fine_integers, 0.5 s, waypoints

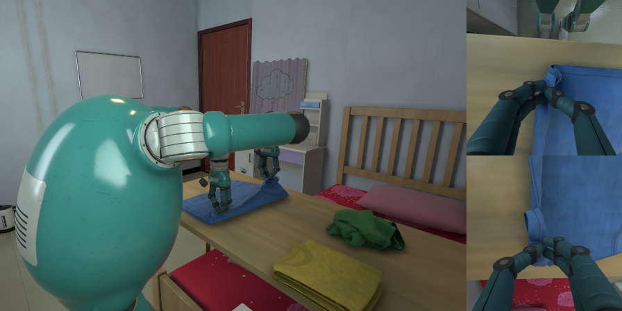R 565 -110 929, 0 0 -100, 5 100 0, 0, tips 0 -8 145, 12 4 146, -12 4 147. L 284 -102 875, 0 -1 -100, 5 100 -1, 0, tips 0 8 145, 12 -4 147, -12 -3 146. Base. Camera -298 -691 1273, 72 65 -24, 67 -74 1
56486,-11025,92902,757,31407,-69,0,0,-779,14502,1152,389,14644,-1152,384,14668,28445,-10196,87525,-778,-31367,90,0,0,811,14546,1152,-444,14706,-1151,-264,14644,0,0,0

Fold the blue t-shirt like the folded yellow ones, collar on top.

56824,-6703,91761,758,31399,-63,0,0,2020,12766,1151,-1898,13310,-1152,-1904,13324,28392,-8668,87207,-792,-31401,-42,0,0,-2162,12606,1151,1951,13321,-1151,2006,13346,-7,-19,1
